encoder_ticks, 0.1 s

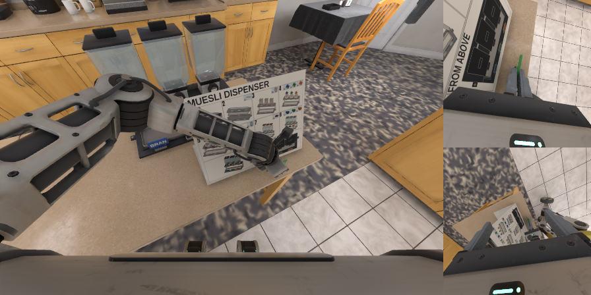R joints 131 55 -111 68 -74 111 89, 460 -420 1201, 0 0 -100, -98 -21 0, 110. L joints 79 -6 -115 87 -128 38 47, 371 -198 828, 22 -53 -82, -92 -39 1, 4. Torso joints 429. Base. Head 0 54. Camera 113 0 1292, 58 0 -81, 0 -100 0
3541,2672,786,2819,1209,3313,3063,110,2945,1983,745,3033,596,2482,2586,4,429,0,0,2048,2048,2667

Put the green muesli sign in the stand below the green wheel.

3541,2673,786,2820,1209,3313,3064,110,2995,2007,767,3080,642,2500,2574,0,430,0,0,2048,2048,2667
